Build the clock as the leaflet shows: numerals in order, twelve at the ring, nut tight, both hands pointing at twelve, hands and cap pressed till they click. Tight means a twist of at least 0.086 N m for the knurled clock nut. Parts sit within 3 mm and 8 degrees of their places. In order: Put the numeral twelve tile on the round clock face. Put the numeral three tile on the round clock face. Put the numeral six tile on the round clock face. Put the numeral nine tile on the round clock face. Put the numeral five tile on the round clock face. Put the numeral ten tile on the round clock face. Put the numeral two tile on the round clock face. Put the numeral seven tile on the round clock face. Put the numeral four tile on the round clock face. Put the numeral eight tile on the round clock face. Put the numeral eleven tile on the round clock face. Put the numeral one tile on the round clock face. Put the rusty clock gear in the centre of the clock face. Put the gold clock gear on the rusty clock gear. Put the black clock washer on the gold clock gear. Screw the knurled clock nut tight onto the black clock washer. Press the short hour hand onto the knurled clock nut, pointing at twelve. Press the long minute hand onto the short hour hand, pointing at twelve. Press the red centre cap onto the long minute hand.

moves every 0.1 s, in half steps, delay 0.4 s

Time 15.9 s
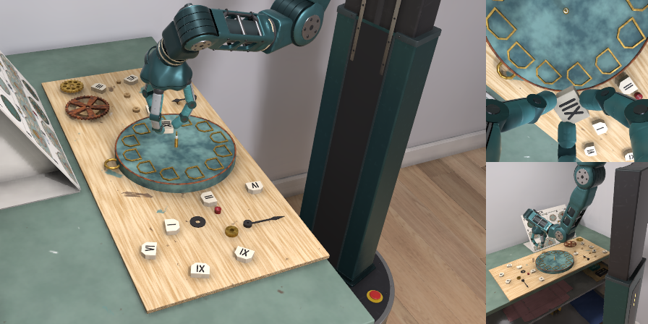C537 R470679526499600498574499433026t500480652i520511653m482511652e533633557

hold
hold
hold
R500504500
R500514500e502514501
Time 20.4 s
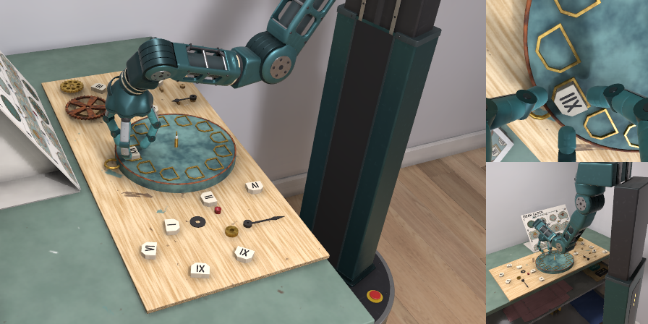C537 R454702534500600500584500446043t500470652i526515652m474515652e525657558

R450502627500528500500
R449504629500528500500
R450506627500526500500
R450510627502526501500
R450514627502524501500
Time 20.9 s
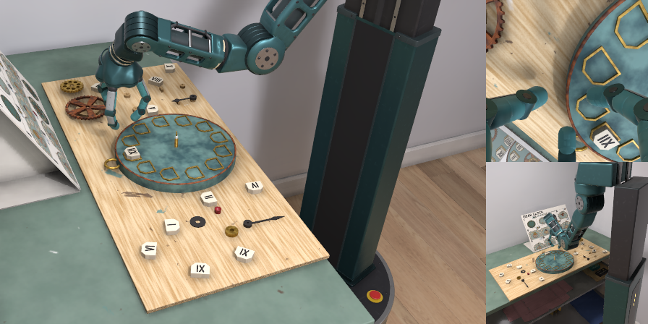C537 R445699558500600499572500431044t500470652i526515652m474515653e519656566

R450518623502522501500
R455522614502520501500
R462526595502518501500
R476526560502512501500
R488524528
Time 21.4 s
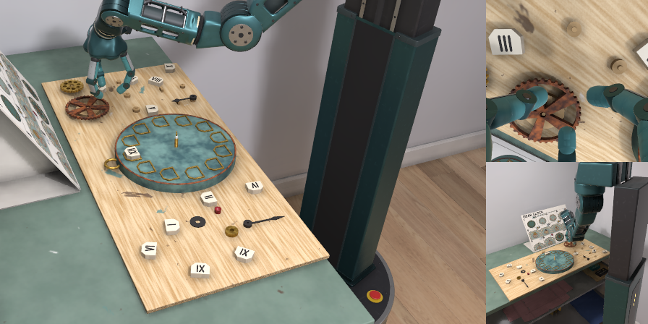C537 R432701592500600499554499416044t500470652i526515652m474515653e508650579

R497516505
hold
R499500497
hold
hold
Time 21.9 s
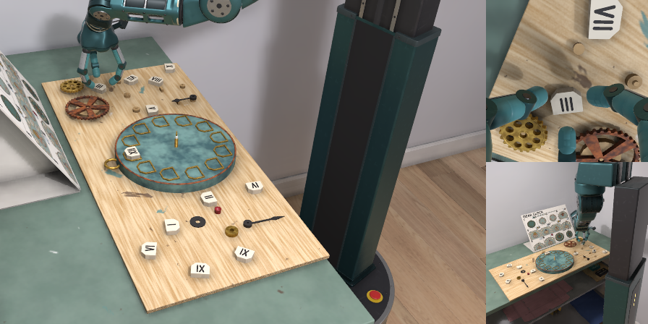C537 R425708609501600500545499411044t500470652i526515652m474515653e497638588

R500514500t500503500i498499500m503498500
R501526498t500505500i496498500m505497500
R501520498t500505500i496498500
Rt500505500i496498500m505497500
Rt500505500i496498500m505497500
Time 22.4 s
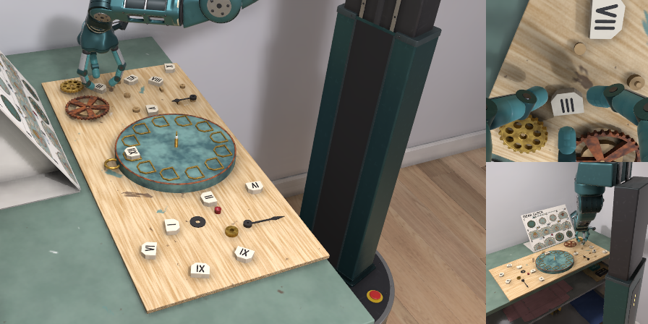C537 R425709609500600500545500411043t500471652i526515652m474515653e497638588

Rt500505500i496498500m505497500
Rt500502500i496497500m502499500
R500498500t500503499i496498499m504498498
R500492500t500506497i493496496m508495495
R503484499499504502500m508495496
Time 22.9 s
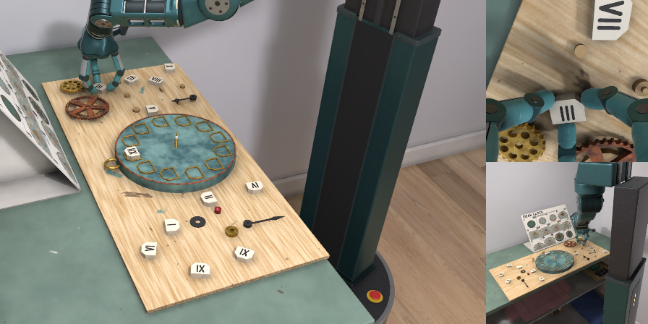C537 R425711609500600500545500411029t500478653i521512653m481511653e496637588

R512466490500518504500
R523450478502536510500
R534452470498560526500t500505498
R538466466495580545500
R541478469488588559500
R538482470479586566500
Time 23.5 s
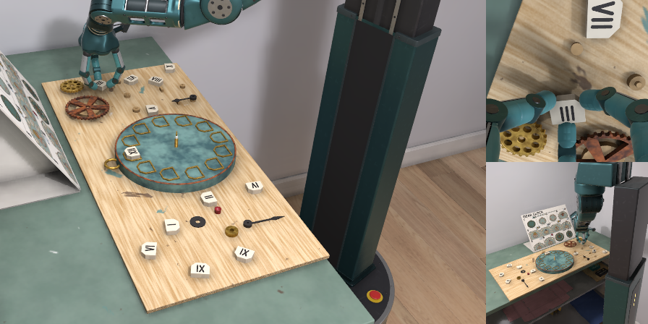C537 R426706608498600500537501407027t500479652i520511652m481511652e500642586

R537486472466582566500
R536488469454580562500
R536488469442578551500
R534490468431576543500
R534490468423574532500
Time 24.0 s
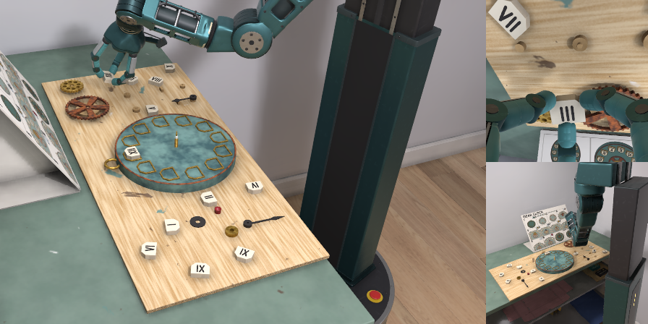C537 R433699600459591505475494403027t500479652i520511652m481511652e517657582

R536492469418572523500
R537492467412570513500
R535494467410568508500
R535494467409566502500
R535494467410566496500
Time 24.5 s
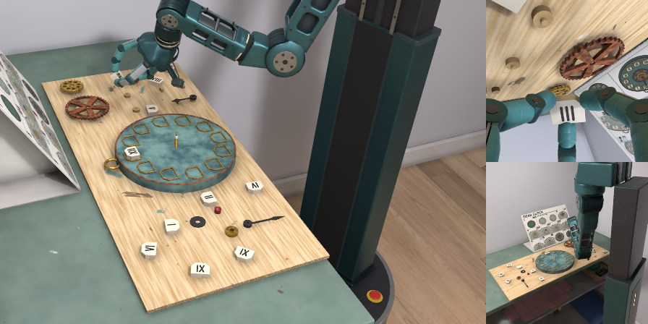C537 R442695592426567506437435458027t500479652i520511652m481511652e536666582

R534496466412568488500
R534500466415570481500
R534502466422574468500
R534504466431574455500
R529508466449572438500
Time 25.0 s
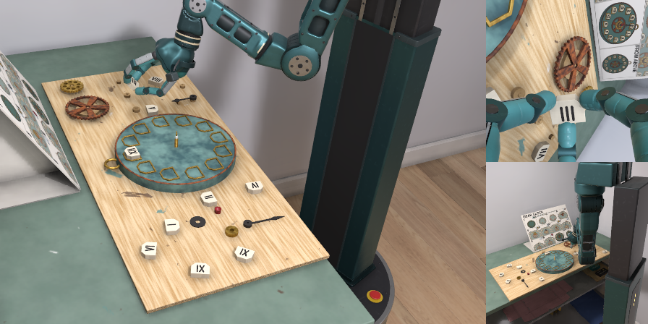C537 R452693582426567501448441562027t500479652i520511652m481511652e548669585

R526516468467566424500
R520528470485550420500
R517540475498534422500
R513536484502516449500
R505528494502506479500
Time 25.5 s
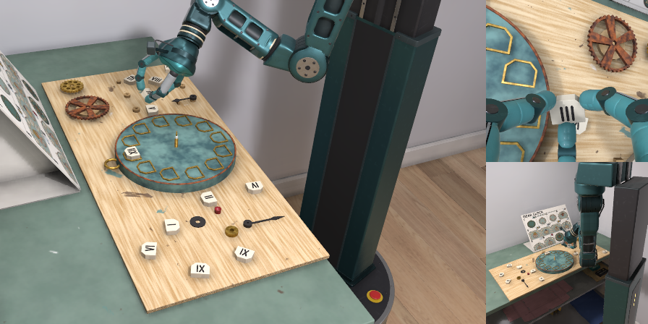C537 R461695573456590497497502600027t500479652i520511652m481511652e544668584

R504516500
hold
hold
hold
hold
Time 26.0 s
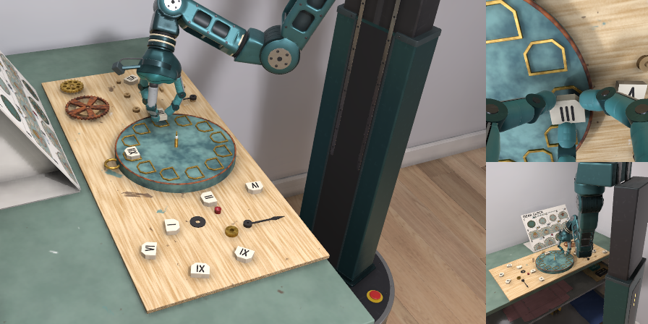C537 R466704569501600500520500598027t500479652i520511652m481511652e532664584

hold
R499504497500498500500
R500508496500496500500
R499512497
R500512500
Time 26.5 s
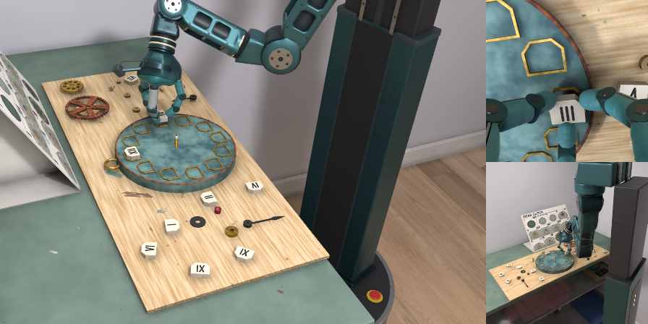C537 R466704569500600500520500598027t500479652i520511652m481511652e533665584

R500508500
hold
hold
R500502500t500503499i497499499m503497499
Rt500501500i499500500m500500501
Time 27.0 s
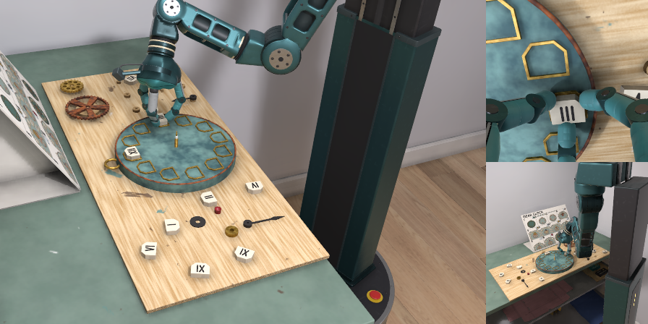C537 R466706568500600500518500598027t500479652i520511652m482511652e533665583

R500500500t500499500i501500500m499500500
Rt500498500i501501500m498501500
Rt500497500i502501500m499501499
Rt500497500i503501500m498501500
R500492500t500494500i505503500m495503500
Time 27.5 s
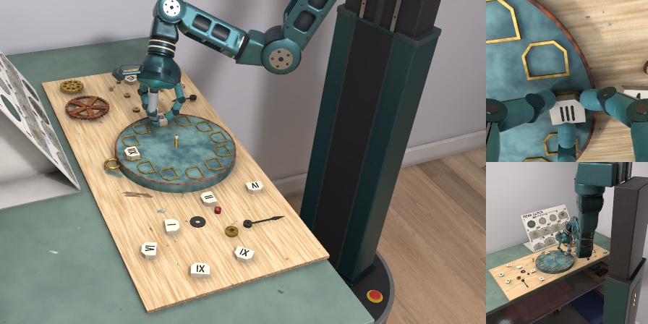C537 R466706568500600500518500598029t500478653i521512652m480511653e533665583

R500484500i504502500m495503500
R500476500t500496500
R500468496
R501452471500496500500
R504442441500494500500
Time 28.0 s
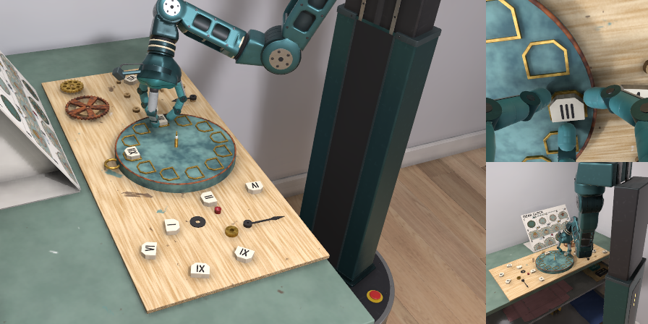C537 R466704568500600500518500598040t500471653i525515652m476514652e532664583

R506450406
R508466380500502500500
R508482367500506500500
R509492365500508500500
R509502365498510499500
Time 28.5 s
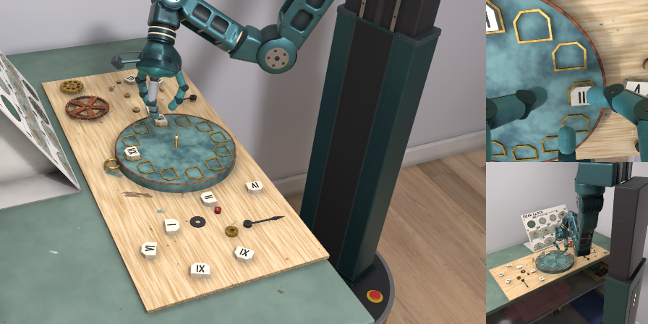C537 R466694560500600500516500599044t500470653i526515652m474515652e530663581

R509510365497514501500
R508514367497516501500
R508518367499516502500
R508522367499516502500
R508526367497518501500
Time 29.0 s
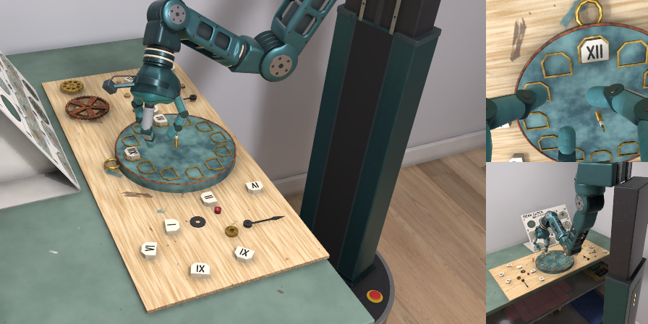C537 R469691522500600501524499597044t500470653i526515652m474515652e527660565

R507532369497518501500
R505536372499516502500
R505542386499512502500
R503544407
R502540445
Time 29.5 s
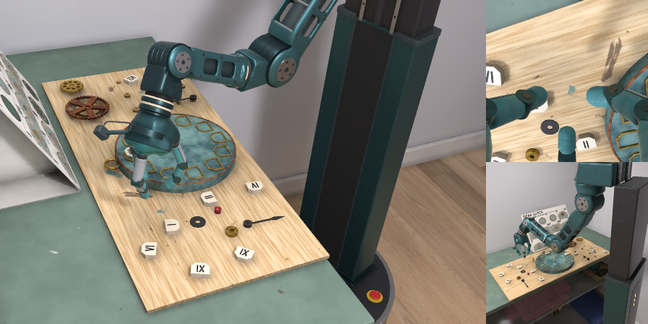C537 R471696491501600501537499593044t500470653i526515652m474515652e526655551

R499530477
R497518496
hold
hold
R499502502
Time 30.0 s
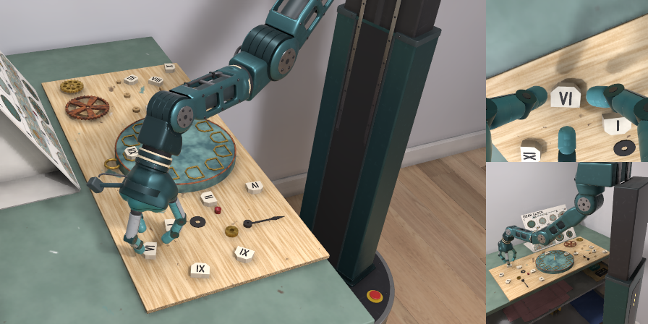C537 R472707467500600501543499590044t500470653i526515652m474515652e522640533

hold
R499502502
hold
R499502502
hold
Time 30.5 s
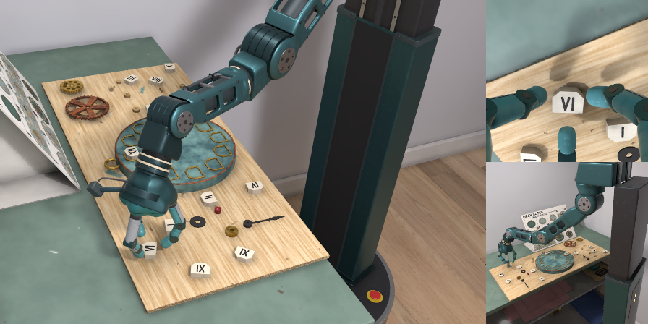C537 R472708467500600500543500590044t500470653i526515652m474515652e522641533

hold
hold
R500512500t500505500i496498500m504498500
R500524500
R500520500t500505500i496498500m504498500
Rt500505500i496498500m504498500
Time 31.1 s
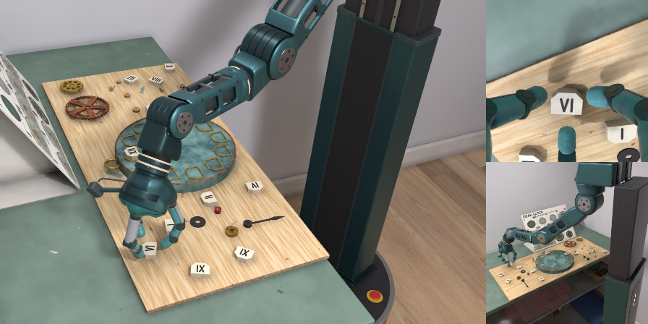C537 R472708467500600500543500590044t500470653i526515652m474515652e522641533

R500500500t500505500i496498500m504498500
Rt500505500i496498500m504498500
Rt500503500i496498500m504497500
R500498500t500503499i497498499m503498499
R500492500t500506497i493496496m507496496
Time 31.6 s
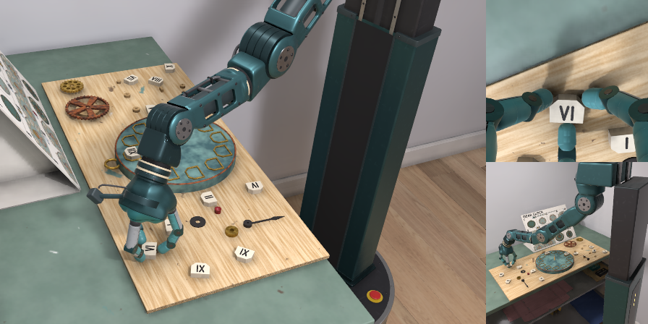C537 R472712467500600500543500590032t500476653i522513652m479512652e521640532

R501484503
R506468519
R513456540500496500500i494497498
R522456570500488500500
R530464594500480500500
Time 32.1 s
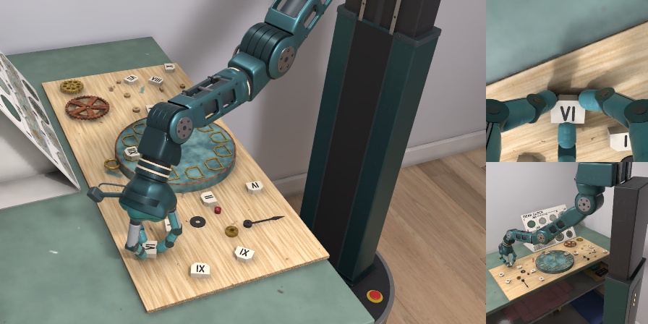C537 R472710467500600500543500590026t500479653i519511652m481511652e521640532

R536474613500476500500
R539478620501474498500
R540484622501472498500
R539488624503472499500
R539494624503474499500
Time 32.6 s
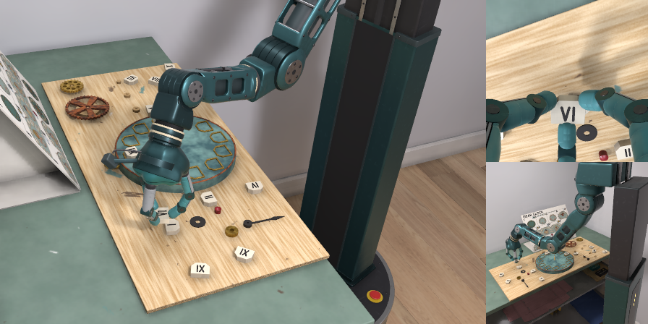C537 R477701483499600499534501594026t500480652i519511652m481511652e528653545

R539496624504476497500
R539500624504478497500
R539502624501480498500
R539506624501486498500
R539512621503492499500
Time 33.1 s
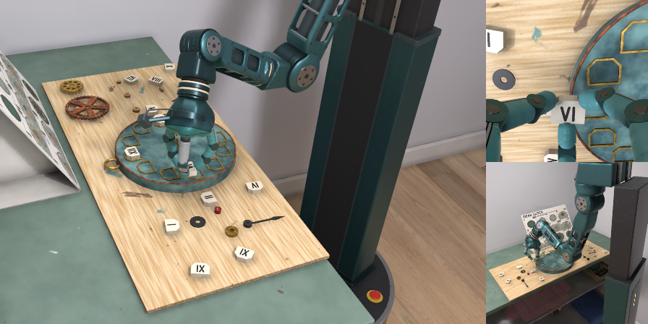C537 R488697518499600499509501600026t500480652i519511652m481511652e541666568

R534520608503498499500
R528526589501506498500
R518526557
R507524526503504499500
R502518505
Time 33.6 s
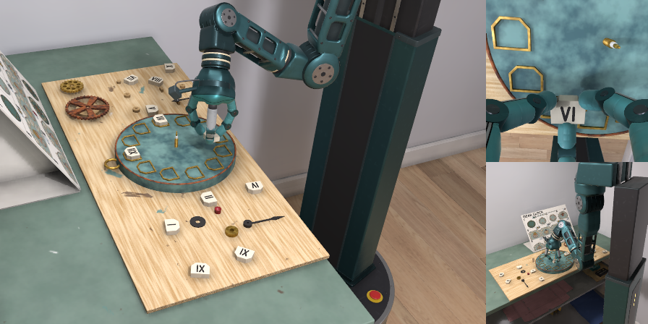C537 R498699549499600499499501600026t500480652i519511652m481511652e556670581

hold
hold
hold
hold
hold
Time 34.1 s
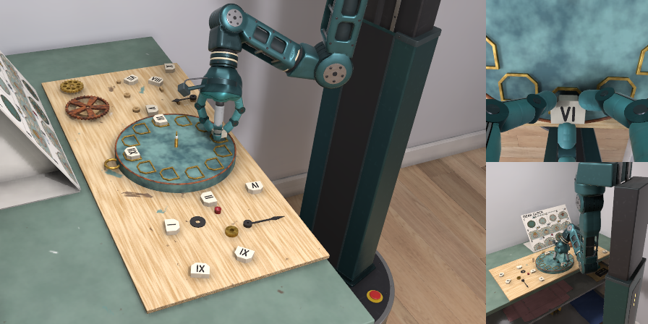C537 R501704557500600499502501600026t500480652i519511652m481511652e562670582

R498498499
R499496497
hold
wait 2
R500506500500502500500
R500510500500504500500
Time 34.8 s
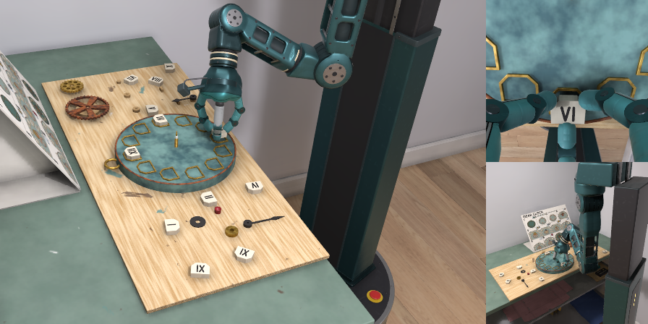C537 R501703557500600500502500600026t500480652i519511652m481511652e562670582

R500512500
R500512500
hold
hold
hold
Rt500502499i497498499m503498499
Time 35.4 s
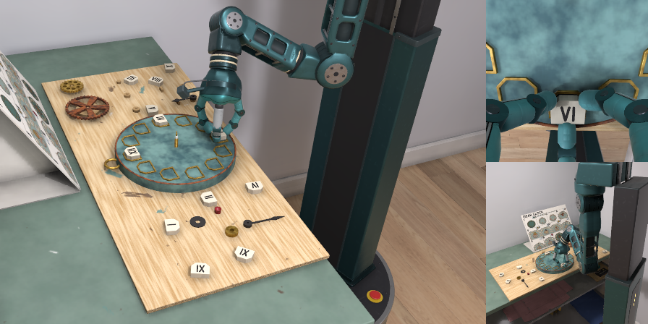C537 R500706557500600500504500600026t500480652i519511652m481511652e563670582

R500498500t500501500i499500500m501500500
Rt500499500i501500500m499500500
Rt500498500i502501500m499501500
Rt500498500i502501500m498501500
R500498500t500497500i502501500m498501500
R500492500t500493500i505503500m495503500
R500484500
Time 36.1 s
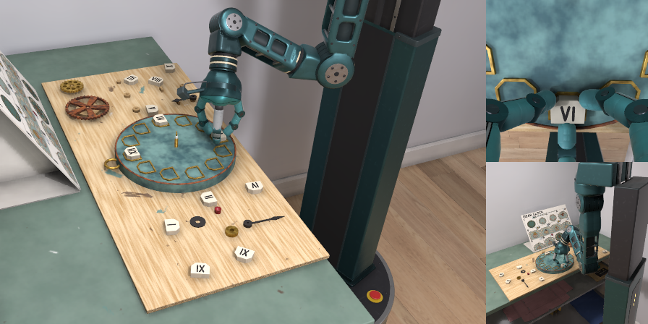C537 R500706557500600500504500600029t500478653i520512653m480512653e563670582

R501478498
R500474491500498500500
R498474461500492500500
R496480426500486500500
R495488396500484500500
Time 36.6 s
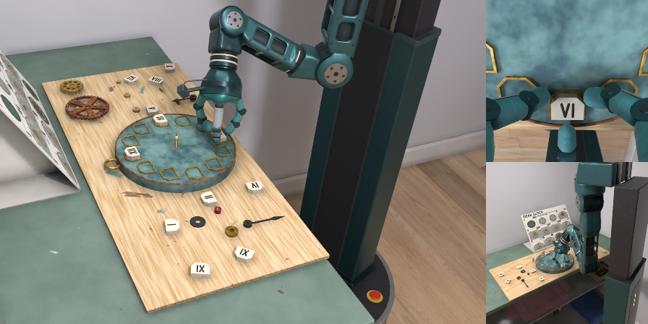C537 R500704557500600500504500600042t500471653i525514653m475515653e562670582

R496492381500488500500
R496496374498492499500
R496500372
R496502372498500499500
R496502372498504499500
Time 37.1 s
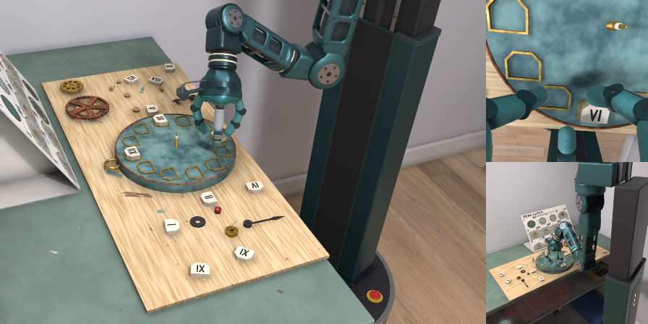C537 R500698540499600500495500600043t500470653i526515653m474515653e553670578

R494504373497508501500
R494506373497510501500
R496508374497510501500
R496510374497510501500
R495514376499512502500
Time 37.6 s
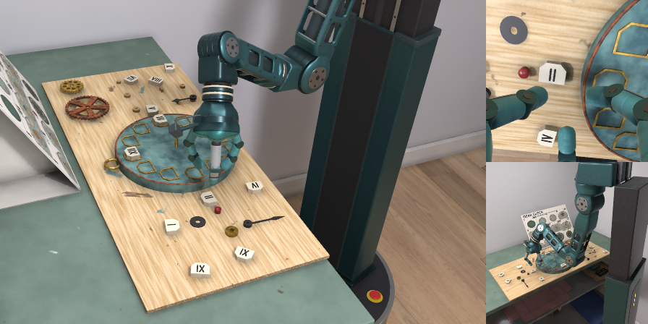C537 R499699507500600501494499600043t500470653i526515653m474515653e542665562

R494518377499512502500
R494522391497508501500
R495524410497506501500
R495524444
R497522476
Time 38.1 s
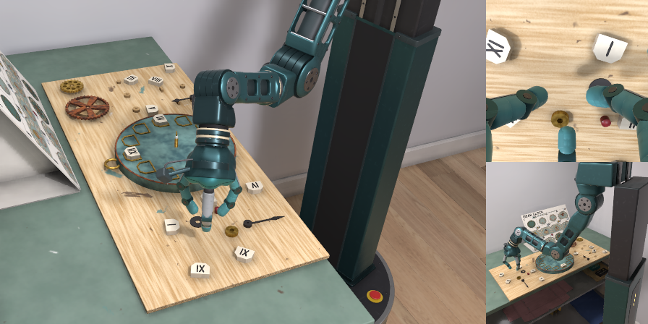C537 R498701474500600501503499600043t500470653i526515653m474515653e535654541

R497514496497500501500
hold
R497500501
hold
R498504499t500503500i497498500m503498500
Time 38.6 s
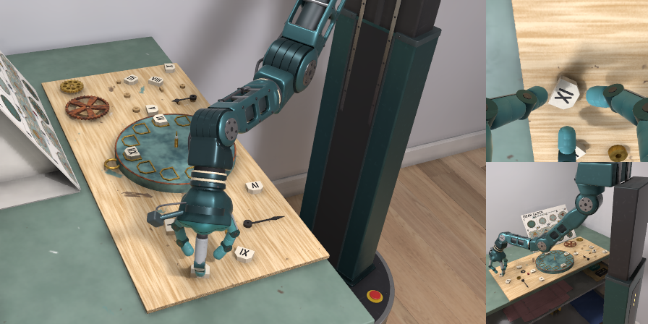C537 R497707457500600501507499600043t500470653i526515653m474515653e532646531

R498516499t500506500i495497500m505497500
R498526499
R499522502t500506500i495497500m505497500
Rt500505500i495497500m505497500
Rt500506500i495497500m505497500
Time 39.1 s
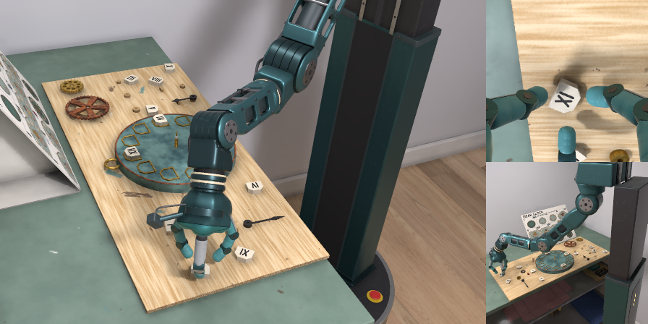C537 R497708457500600500507500600042t500471653i525515653m475515653e532646531

Rt500502499i498499499m502499499
Rt500505497i494496496m506496496
Rt500506497i492496496m508496496
hold
hold
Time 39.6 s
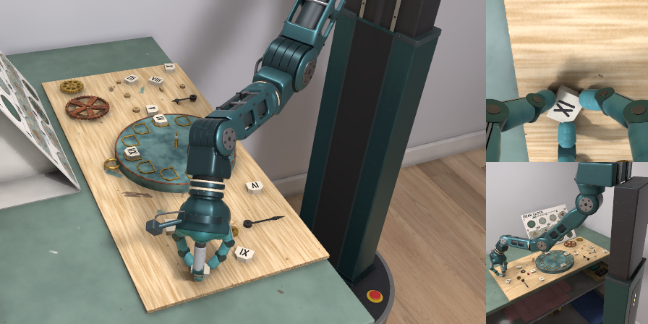C537 R497711457500600500507500600028t500478653i519511653m480511653e532646531

R501496498
R501486498e500486500
R500472500e500472500
R500458500e500460500
R499450502e500458500
R500446500e500456500
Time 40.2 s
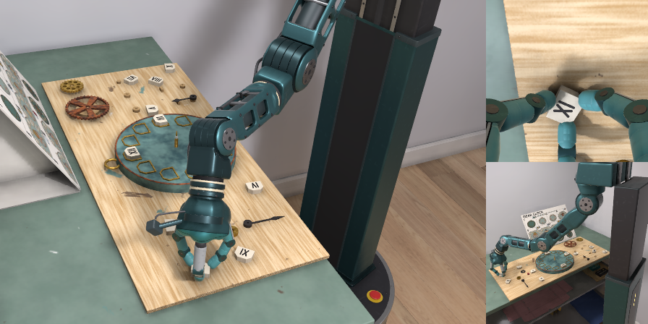C537 R497711457500600500507500600027t500479653i519511652m481511652e532646531

R500450500e500456500
R500454500e500456500
R500456500e500456500
R500458500e500456500
R500456500e500456500
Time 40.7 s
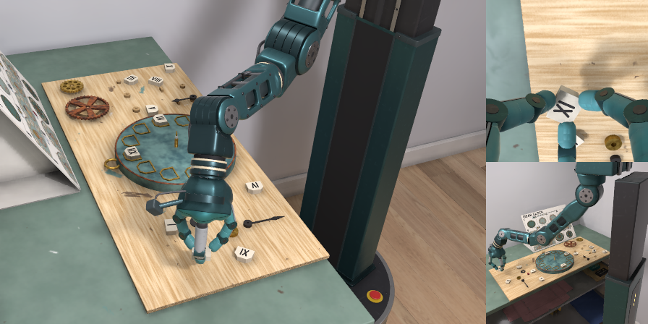C537 R497699457500600500507500600027t500479653i519511652m481511652e532636531

R500456500e500456500
R500458500e500456500
R500458500e500456500
R500460500e500456500
R500468500e498454499
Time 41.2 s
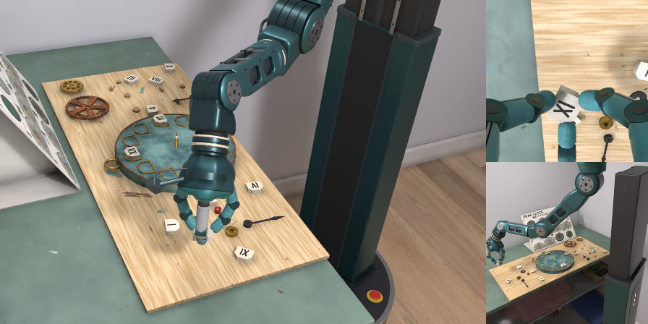C537 R497687457500600500507500600027t500479653i519511652m481511652e532625531

R500482500e498470499
Re500488500
hold
hold
R499502515500494500500
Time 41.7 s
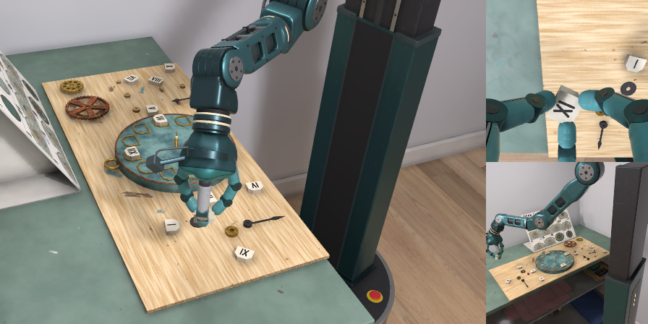C537 R497678457500600500507500600027t500479653i519511652m481511652e532613531

R497506532500484500500
R494512555500460500500
R489516573500434500500
R486524592500408500500
R486528601499394502500
R488530606496388507500
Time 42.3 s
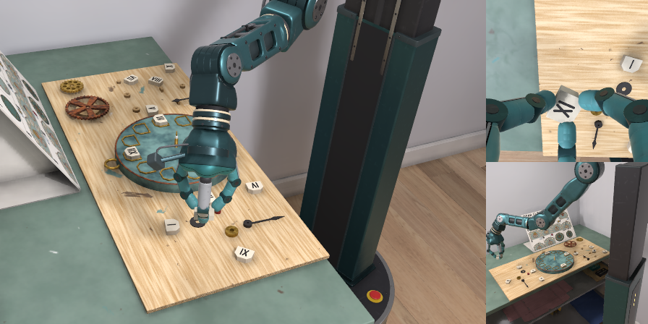C537 R496679461500600500498500600027t500479653i519511652m481511652e532615535

R488530606492388516500
R490532605485394528500
R493534605483398541500i494495497m506495497
R492540611491400547500
R489546612503406547500
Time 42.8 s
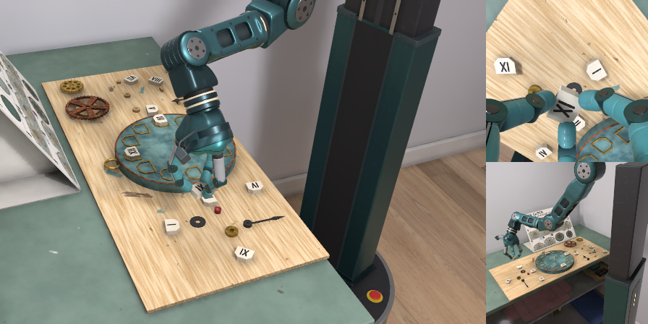C537 R493685486496600496422499563027t500479653i519511652m481511652e528621548

R489550600517426529500
R488550579528452508500
R488536545531476487500i494495497m506495497
R491520518532492474500i494495497m506495497
R492510503530500468500t500506497i494495497m506495497
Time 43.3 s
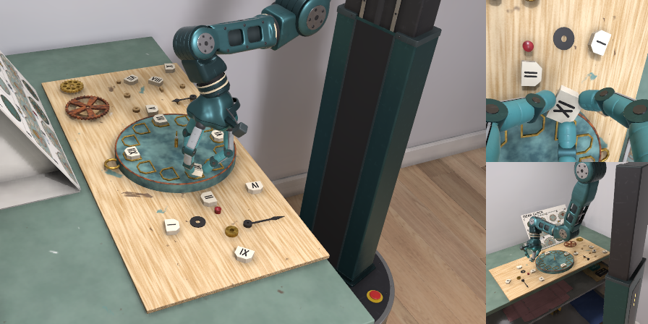C537 R490694511475594475405472489027t500479653i519511652m481511652e540631563

R496510500524502472500i494495497m506495497
R498508499516500481500i494495497m506495497
Rt500506498i494495498m506495498
R502500501i494495497m506495497
Ri494495497m506495497
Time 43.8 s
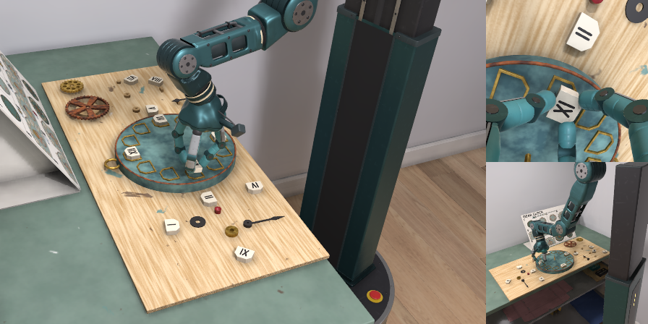C537 R489702522494600495408493462026t500479652i519511652m481511652e525622554

Ri494495497m506495497
R500502500i494495497m506495497
R500504500i494495497m505495497
R502508501i494495497m505495497
R502512501i494495497m505495497
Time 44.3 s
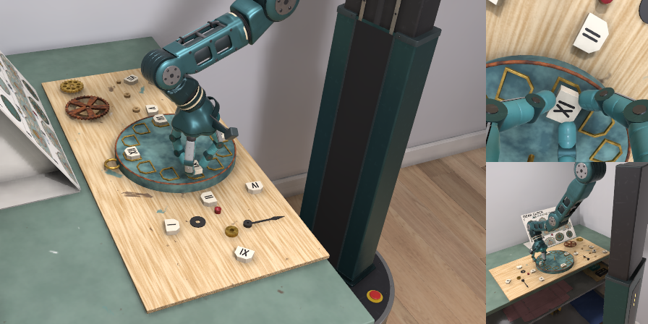C537 R489703522500600500408499462026t500479652i519511652m481511652e521618551

R502512501i494495498m506495498
R500508500i495495498m506495498
Ri494495497m506495497
Ri494495497m506495497
Ri494495497m506495497
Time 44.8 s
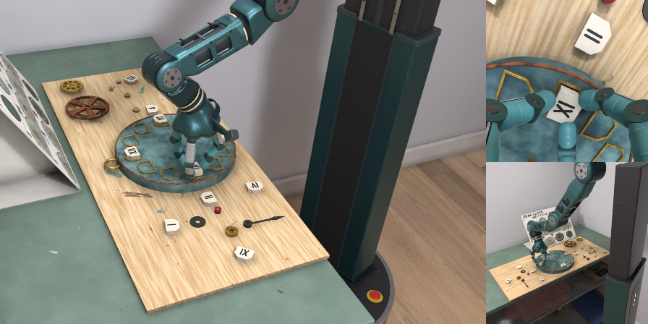C537 R489705522500600500408499462027t500479652i519511652m481511652e520618551

Rt500505498i495496498m504496498
Rt500502499i498498499m502498499
R500498500t500499500i501500500m499500500
Rt500499500i501501500
Rt500498500i502501500m498501500
Rt500498500i502501500m498501500
R500498500t500495500i504503500m496503500
R500492500t500494500i505503500m495503500
